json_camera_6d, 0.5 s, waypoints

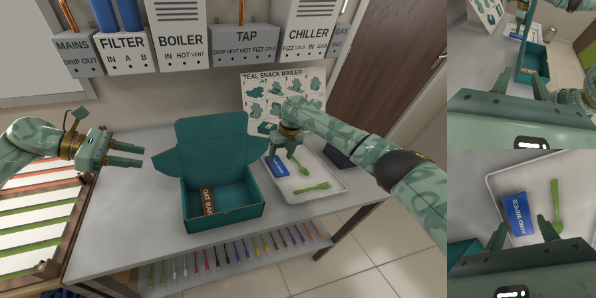R 217 32 682, 0 73 68, 97 -15 16, 63. L -225 21 472, 87 20 45, 24 62 -74, 44. Base. Head -14 42. Camera 1315, 0 -74 -67
{"right": {"position": [0.217, 0.032, 0.682], "rotation": [-0.225, -0.662, 0.715, 0.974, -0.153, 0.164], "gripper": 0.063}, "left": {"position": [-0.225, 0.021, 0.472], "rotation": [0.428, -0.756, -0.495, 0.240, 0.623, -0.745], "gripper": 0.044}, "base": [0.000, 0.000, 0.000], "head": [-0.243, 0.735]}

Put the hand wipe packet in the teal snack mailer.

{"right": {"position": [0.214, 0.061, 0.712], "rotation": [-0.237, -0.659, 0.713, 0.971, -0.162, 0.174], "gripper": 0.063}, "left": {"position": [-0.225, 0.021, 0.472], "rotation": [0.428, -0.756, -0.495, 0.240, 0.623, -0.745], "gripper": 0.044}, "base": [0.000, 0.000, 0.000], "head": [-0.242, 0.734]}
